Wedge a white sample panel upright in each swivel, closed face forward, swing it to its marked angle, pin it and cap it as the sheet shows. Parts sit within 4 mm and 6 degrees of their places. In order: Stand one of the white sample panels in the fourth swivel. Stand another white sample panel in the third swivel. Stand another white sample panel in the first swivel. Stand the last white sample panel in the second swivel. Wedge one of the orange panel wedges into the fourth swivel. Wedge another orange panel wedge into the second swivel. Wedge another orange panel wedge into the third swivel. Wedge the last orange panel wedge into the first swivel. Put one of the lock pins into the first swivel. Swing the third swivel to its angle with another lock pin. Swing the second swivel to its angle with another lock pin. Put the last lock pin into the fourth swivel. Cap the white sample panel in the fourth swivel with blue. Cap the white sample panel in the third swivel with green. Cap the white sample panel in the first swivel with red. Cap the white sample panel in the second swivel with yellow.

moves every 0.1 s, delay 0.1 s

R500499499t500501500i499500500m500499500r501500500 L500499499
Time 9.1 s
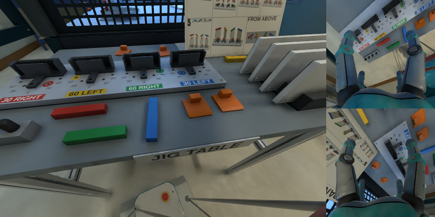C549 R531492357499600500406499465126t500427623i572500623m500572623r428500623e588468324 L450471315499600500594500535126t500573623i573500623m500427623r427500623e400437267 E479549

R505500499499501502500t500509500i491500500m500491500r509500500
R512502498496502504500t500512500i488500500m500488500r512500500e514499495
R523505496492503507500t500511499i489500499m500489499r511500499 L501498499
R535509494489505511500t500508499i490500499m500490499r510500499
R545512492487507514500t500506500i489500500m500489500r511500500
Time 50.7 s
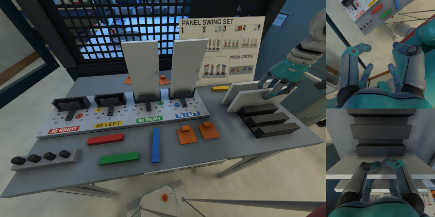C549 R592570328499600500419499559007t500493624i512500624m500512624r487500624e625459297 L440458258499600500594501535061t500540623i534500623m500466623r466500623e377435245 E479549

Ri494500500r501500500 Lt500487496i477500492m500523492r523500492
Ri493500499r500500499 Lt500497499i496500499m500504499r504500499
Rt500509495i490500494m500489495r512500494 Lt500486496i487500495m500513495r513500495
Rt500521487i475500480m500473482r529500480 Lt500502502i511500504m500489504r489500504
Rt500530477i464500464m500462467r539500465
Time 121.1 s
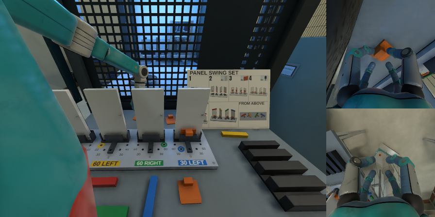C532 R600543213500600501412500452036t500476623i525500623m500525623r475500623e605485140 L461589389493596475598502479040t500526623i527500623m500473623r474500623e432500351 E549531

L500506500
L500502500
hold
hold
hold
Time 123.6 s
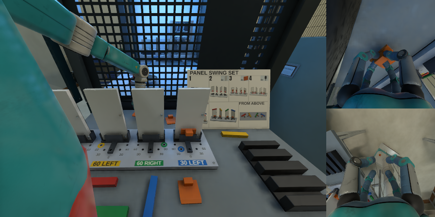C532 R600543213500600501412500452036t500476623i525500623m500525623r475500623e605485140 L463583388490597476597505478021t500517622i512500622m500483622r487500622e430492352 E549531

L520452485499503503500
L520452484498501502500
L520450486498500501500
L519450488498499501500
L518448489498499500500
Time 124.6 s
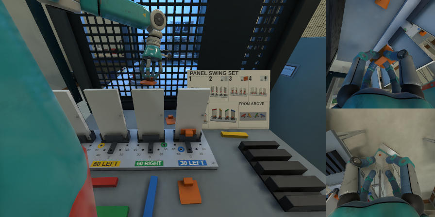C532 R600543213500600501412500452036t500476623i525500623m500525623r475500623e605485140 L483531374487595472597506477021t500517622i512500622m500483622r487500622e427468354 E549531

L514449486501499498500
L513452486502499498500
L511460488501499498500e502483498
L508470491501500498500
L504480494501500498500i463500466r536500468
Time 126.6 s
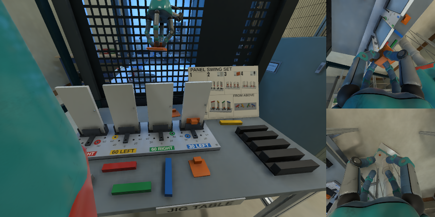C532 R600543212500600501412500452036t500476623i525500623m500525623r475500623e604485140 L492503366493597475598502479021t500517622i512500622m500483622r487500622e428458353 E549531

B432500448
R499499499 B432500445
L500499500 B433500443
B436500442
B440500443
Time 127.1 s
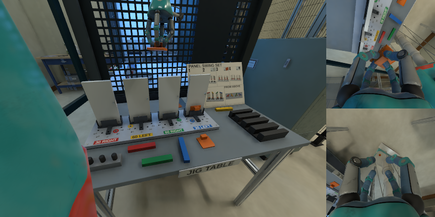C531 R600543212500600501412500452036t500476623i525500623m500525623r475500623e605485140 L492503366493597475598502479021t500517622i512500622m500483622r487500622e429458353 E549531

B447500447
B454500452
Lt500471478i464499467r536499469 B462499458
B472499464
B483498470
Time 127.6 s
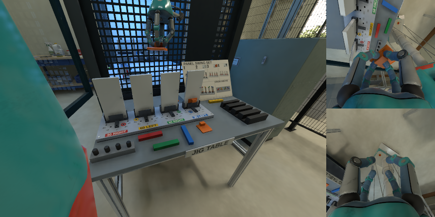C531 R600543212500600501412500452036t500476623i525500623m500525623r475500623e605485140 L492503366493597475598502479021t500517622i512500622m500483622r487500622e429458353 E549531

Li464499467r536499469 B494498479
R502500502 L502500502i464499467r536499469 B504498488
R501499503 L500500502i464499467r536499469 B514498496
Li464499467r536499469 B523498503
Li464499467r536499469 B532498510
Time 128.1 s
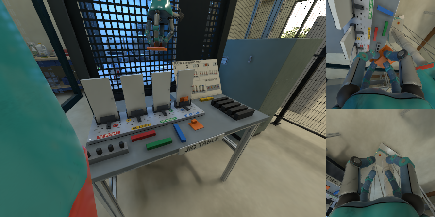C531 R600543213500600501412500452036t500476623i525500623m500525623r475500623e605485140 L491503366493597475598502479021t500517622i512500622m500483622r487500622e428458353 E549531

Li464499467r536499469 B540499514
Li464499468r536499469 B547499514
Li464499468m500540464r536499469 B553500514
Li464499468r536499469 B559500514
Li464499468r536499470 B564501514
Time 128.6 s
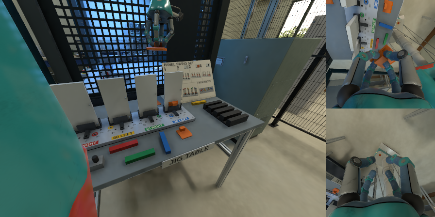C531 R600543213500600501412500452036t500476623i525500623m500525623r475500623e605485140 L491503366493597475598502479021t500517622i512500622m500483622r487500622e428458353 E549531

Li464499468r536499470 B567502513
Li464499468r536498470 B569502512
R499499499 Li464498468r536498470 B570503509
Li464498468r536498470 B570503508
Li464498468r536498470 B569504505
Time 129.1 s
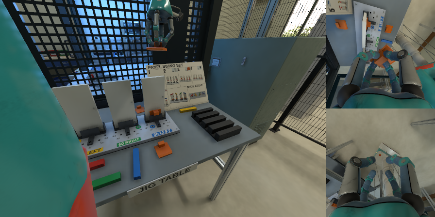C532 R600543213500600501412500452036t500476623i525500623m500525623r475500623e601485137 L491503366493597475598502479021t500517622i512500622m500483622r487500622e425458351 E549531

Li464498468r536498470 B566504502
Li464498468r536498470 B563504498
Li464498468r536498470 B558504495
Li464498468r536498470 B551504494
Li464498468r536498470 B544503492
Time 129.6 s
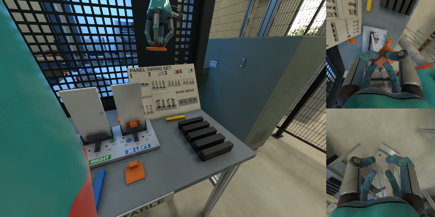C532 R600543212500600501412500452036t500476623i525500623m500525623r475500623e604485140 L491503366493597475598502479021t500517622i512500622m500483622r487500622e427458352 E549531

Li464498468r536498470 B537503490
Li464498469r536498470 B528503490
Li464498469r536498470 B520503490
Li464498469r536498471 B511503489
Li464498469r535498471 B503503492
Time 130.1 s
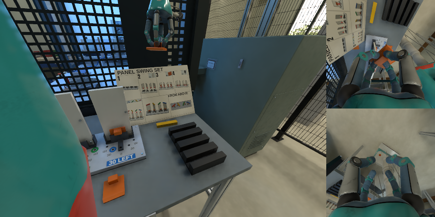C532 R600543212500600501412500452036t500476623i525500623m500525623r475500623e604485140 L491503366493597475598502479021t500517622i512500622m500483622r487500622e427458352 E549531

Li464498468r536498470 B500502503
Li464498469r536498470 B501502518
Li464498469r536498470 B501502533
R501499502 L499500502i464498468r535498470 B501503544
L498499500i464498468r535498470 B501504553
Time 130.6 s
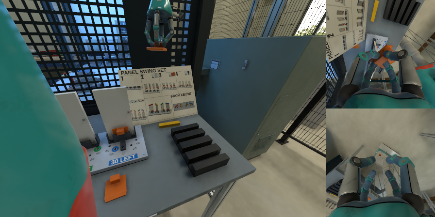C532 R600543213500600501412500452036t500476623i525500623m500525623r475500623e605485140 L491503366493597475598502479021t500517622i512500622m500483622r487500622e428458353 E549531

R499499500 L498498499i464498468r535498470 B501505559
R499499500 Li464498469r535498471 B502508564
L499499500i464498469r535498471 B503509570
Lt500471477i464498468r535498470 B504511574
Li464498469r535498470 B504513576
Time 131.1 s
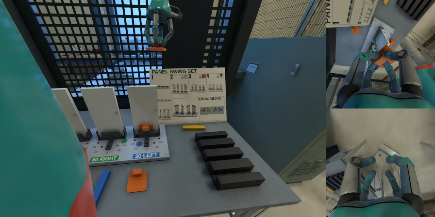C532 R600543213500600501412500452036t500476623i525500623m500525623r475500623e605486140 L491503366493597475598502479021t500517622i512500622m500483622r487500622e428458353 E549531

R499499500 Li464498469m500540463r535498470 B505516573
Lt500471478i464498469r535498470 B505518570
Li464498469r535498470 B504520570
Li464498469r535498471 B503522565
Li464498469r535498471 B503525563
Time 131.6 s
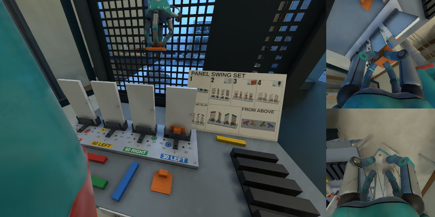C532 R600543213500600501412500452036t500476623i525500623m500525623r475500623e605486141 L491503366493597475598502479021t500517621i512500622m500483622r487500622e428458353 E549531

Li464498469r535498471 B503527559
Li464498469r535498471 B503529549
L501499500i464498469r535498471 B502531538
Li464498469r535498471 B501533528
Li464498469r535498471 B499535520
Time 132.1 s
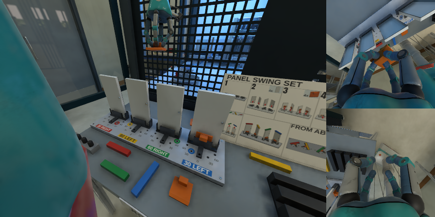C532 R600543213500600501412500452036t500476623i525500623m500525623r475500623e605486141 L491503366493597475598502479021t500517621i512500622m500483622r487500622e428458353 E549531

L499498500i464498469r535498471 B498536515
R499498498 L499498499i464498469r535498471 B498537513
Li464498469r535498471
Li464498469r535497471
R499499499 Li464498469r535497471
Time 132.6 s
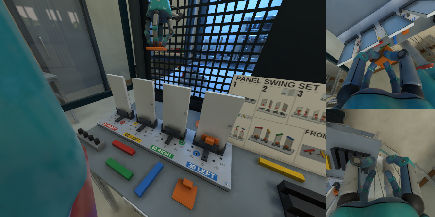C532 R600543213500600501412500452036t500476623i525500623m500525623r475500623e605485140 L491503366493597475598502479021t500517621i512500622m500483622r487500622e428458353 E549531

L500498499i464498469m501540462r535497471
Li464498469r535497471
Li464497469r535497471
Li464497469m501540463r535497471
Li464497469r535497471
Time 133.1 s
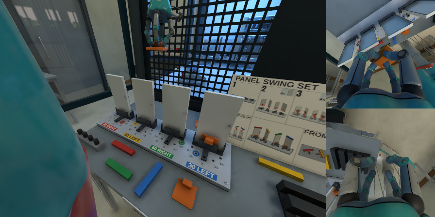C532 R600543213500600501412500452036t500476623i525500623m500525623r475500623e605485140 L491503366493597475598502479021t500517621i512500622m500483622r487500622e428458353 E549531

Li464497470r535497471
Li464497469r535497471
L498501497499501499500i464497469r535497471 B500500500
L497505493498504496500i464497469m501540462r535497471
L496514487497509491500i464497469r535497471
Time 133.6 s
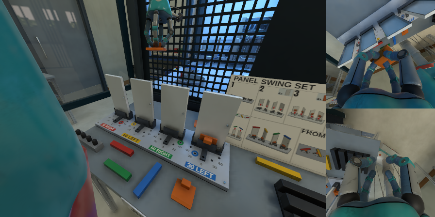C532 R600543213500600501412500452036t500476623i525500623m500525623r475500623e606486141 L491504366494596474598500478021t500517621i512500622m500483622r487500622e427458352 E549531

R499498502500499500500 L486523476495514484500i464497469r535497471
L480529468495518479500i464497469r535497471
L484534465495521475500i464497469r535497471
R501500499500501500500 L489538464496521474500i464497469r535497471
L489540466499520473500i464497469r535497471
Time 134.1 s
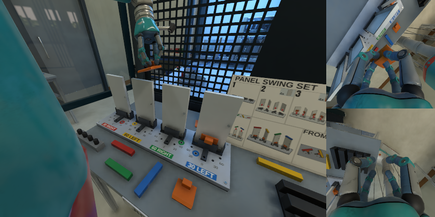C532 R600543213500600501412500452036t500476623i525500623m500525623r475500623e605486141 L485522349520591463577462448021t500517621i512500622m500483622r487500622e407459346 E549531

R499498498 L487543469502518473500i464497469r535497471
L486546474506515473500i464497469m501540462r535497471
L489550483512510474500i464497469m501540462r535497471
L493553494518502477500i464497469m501540462r535497471
L494550504521493481500i464497469m501540462r535497471
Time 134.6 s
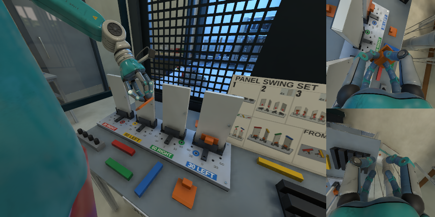C532 R600543213500600501412500452036t500476623i525500623m500525623r475500623e605486141 L480548338552579469539445426021t500517621i512500622m500483622r487500622e397460340 E549531

R499499499 L492544510524487484500i464497469m501540462r535497471
L491534513525482485500i464497469m501540462r535497471
L491523513524480485500i464497469m501540462r535497471e493523499
L489514514524479486500i464497469m501540462r535497471
L487507514525478487500i464497469m501540462r535497471
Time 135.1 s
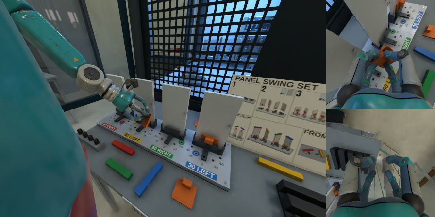C532 R600543213500600501412500452036t500476623i525500623m500525623r475500623e605485141 L476564345574563522551467421021t500517621i512500622m500483622r487500622e394472339 E549531

L487502514525479488500i464497469m501540462r535497471
L487500513526479490500i464497470m501540462r535497472
L489501512526479493500i464497469m501540462r535497472
L492503511525478495500i464497469m501540462r535497472
L495503510521480497500i464497469m501540462r535497472
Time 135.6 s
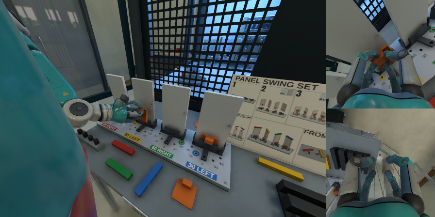C532 R600543213500600501412500452036t500476623i525500623m500525623r475500623e605485141 L470565352566532567573489433021t500517621i512500622m500483622r487500622e392489337 E549531

L499503507515484499500i464497469m501540462r535497472
L501503504510489499500i464497469m501540462r535497472
L502502503505493499500i464497469m501540462r535497472
L501500502502497500500i464497469m501540462r535497472
L500499501501499500500i464497469m501540462r535497472
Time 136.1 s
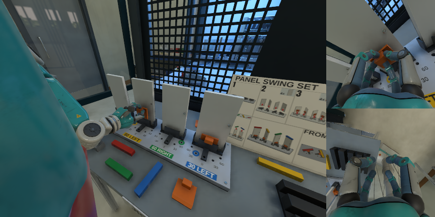C532 R600543213500600501412500452036t500476623i525500623m500525623r475500623e605485141 L469567356550515586587500450021t500517621i512500622m500483622r487500622e396508332 E549531

Li464497469m501540462r535497472
L500499499i464497469m501540462r535497472
Li464497469r535497472
Li464497469r535497472
Li464497469r535497472
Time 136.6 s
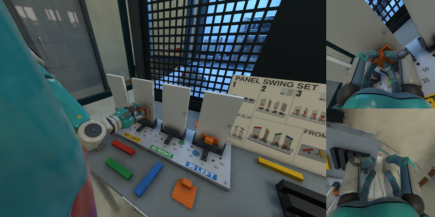C532 R600543213500600501412500452036t500476623i525500623m500525623r475500623e605485141 L469567356549514586587500450021t500517621i512500622m500483622r487500622e396509332 E549531

Li464497469r535497472
Li464497469m501540461r535497472
L501499501i464497469m501540461r535497472
L503501505501499500500i464497469m501540461r535497472
L504504507i464497469m501540461r535497472
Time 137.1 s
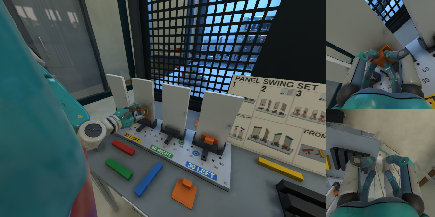C532 R600543213500600501412500452036t500476623i525500623m500525623r475500623e605486141 L470567357549514586587500451021t500517621i512500622m500483622r487500622e397509332 E549531

L502506505501499499500i464497469m501540461r535497472e507507501
L501508503501499499500i464497469m501540461r535497472
L501509501i464497469m501540461r534497472
L500509500i464497469m501540461r534497472
L499510500i464497469m501540461r534497472
